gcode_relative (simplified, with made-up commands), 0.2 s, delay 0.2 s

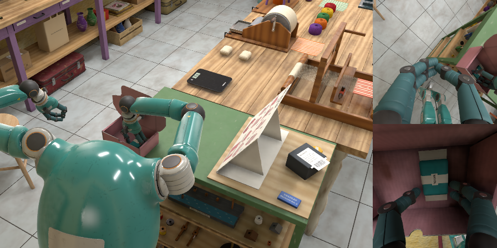R 455 68 871, 8 -3 -100, -33 -95 0, 58, tips 0 -38 145, 12 37 147, -12 38 146. L 402 382 1000, 45 -15 -88, 36 -87 33, 0, tips 0 7 145, 12 -2 146, -12 -2 146. Base. Camera -755 -456 2057, 75 18 -63, 25 -97 2

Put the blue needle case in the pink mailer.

T1 G91 G1 X-3.3 Y0.6 Z33.0 A-0.1 B-0.7 C0.0 S59.8
T1 M100 (thumb) 0.0 -1.0 0.0
